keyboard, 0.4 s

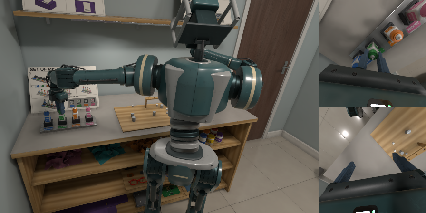R 228 406 1162, 0 100 0, -99 0 17, 110. L -530 565 994, 0 100 0, 83 0 -56, 25. Base. Camera 663, 3 44 90, 100 -8 0

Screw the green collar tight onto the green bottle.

L> e47 x12
